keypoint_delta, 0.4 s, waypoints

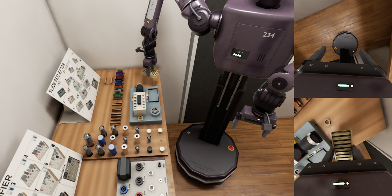R -10 749 953, 0 100 1, 44 0 90, 57. L 410 667 423, 0 100 0, -93 0 37, 110. Base. Camera 864, -3 73 69, 100 4 0

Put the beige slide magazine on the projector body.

R503490457543500504460500497 L500500500 B500500500
